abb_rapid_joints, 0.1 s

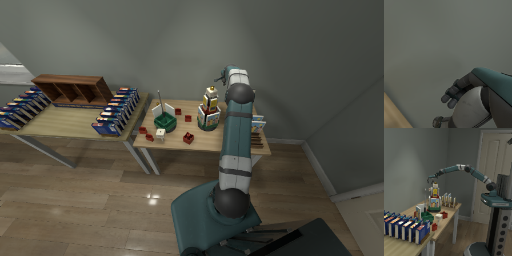R joints 27 52 56 19 -13, 777 -365 346, 20 -26 -95, 92 -27 27, 27, tips 15 26 124, 21 68 126, 4 68 125. Torso joints 646. Base. Head -19 50. Camera 13 148 873, 60 -21 -77, -32 -95 0
MoveAbsJ [27.5,51.8,56.1,18.6,-13.3], vmax, fine, tool0;
g_MoveTo 26.9;
Set_thumb [15.2,26.1,124.1];
Set_index [21.0,67.9,125.6];
Set_middle [3.8,68.1,125.0];
Set_torso [645.7];
Set_base [0.0,0.0,0.0];
Set_head [-18.7,50.3];

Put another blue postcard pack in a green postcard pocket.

MoveAbsJ [32.0,53.6,55.0,18.8,-17.7], vmax, fine, tool0;
g_MoveTo 26.7;
Set_thumb [15.4,26.0,124.1];
Set_middle [3.8,68.2,124.9];
Set_base [-0.1,0.0,0.0];
Set_head [-18.8,50.3];
